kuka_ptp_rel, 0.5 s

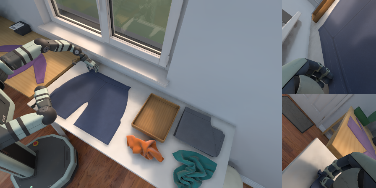R joints 82 -20 74 91 41 -4 -108, 187 229 14, 0 0 -100, -62 78 0, 0, tips 16 40 101, 19 50 106, 7 46 105, -10 42 103. L joints 100 38 -18 49 -52 -18 -38, 567 465 20, 5 -2 -100, -86 51 -5, 40, tips 13 -13 104, 18 -66 105, 3 -66 105, -10 -67 102. Torso joints 695. Base. Camera 631 -568 1028, 21 56 -80, 96 -27 7

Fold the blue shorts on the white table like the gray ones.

L: PTP_REL {A1 -1.38, A2 0.17, A3 0.91, A4 -1.08, A5 0.13, A6 0.08, A7 0.06}
L: GRIP(42.3)
